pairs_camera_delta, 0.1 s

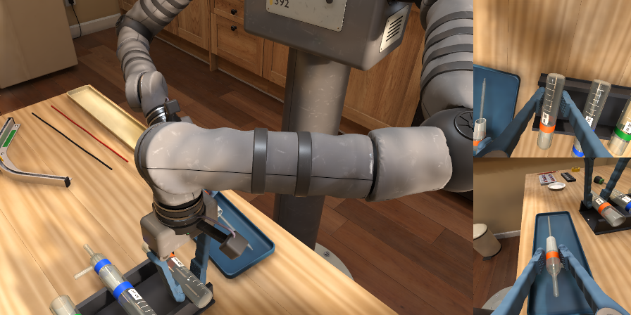R -68 71 823, 49 84 -23, -78 31 -54, 24. L -78 195 647, -2 78 62, -73 42 -55, 25. Camera 605, 1 -78 -62

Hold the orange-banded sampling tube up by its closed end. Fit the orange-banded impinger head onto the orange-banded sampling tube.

R: position x=-10 y=-45 z=-17 rotation rx=+0.1 ry=-0.4 rz=+0.3 grip=-24 | L: position x=+2 y=-30 z=-21 grip=-24
